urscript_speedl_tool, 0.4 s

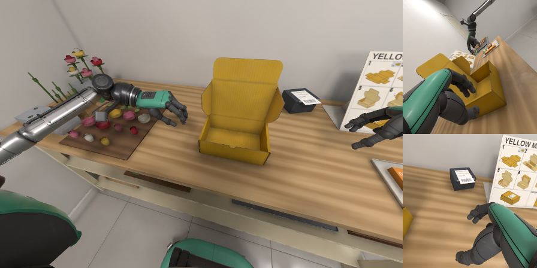R 418 287 255, -40 90 17, 53 8 84, 71, tips 15 4 125, 24 90 126, 6 89 125, -10 40 66, -21 39 59. L -89 295 342, 50 87 5, -87 49 10, 26, tips 15 -27 124, 24 -67 126, 6 -67 125, -10 -40 66, -22 -39 60. Base. Camera 1274, -3 72 69, 100 4 0

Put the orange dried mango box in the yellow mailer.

speedl(in_tool([-0.110, 0.016, -0.029, -0.14, -0.23, 0.64]), a=5) # right
rq_move(65) # right
set_thumb([0.000, 0.000, 0.000]) # right
set_index([0.000, 0.000, 0.000]) # right
set_middle([0.000, 0.000, 0.000]) # right
set_ring([0.000, 0.000, 0.000]) # right
set_little([0.000, 0.000, 0.000]) # right
speedl(in_tool([-0.101, -0.007, -0.026, 0.23, 0.41, -0.47]), a=5) # left
rq_move(185) # left
set_thumb([0.000, 0.000, 0.000]) # left
set_index([0.000, 0.000, 0.000]) # left
set_middle([0.000, 0.000, 0.000]) # left
set_ring([0.000, 0.000, 0.000]) # left
set_little([0.000, 0.000, 0.000]) # left
set_base([0.000, 0.000, 0.000])
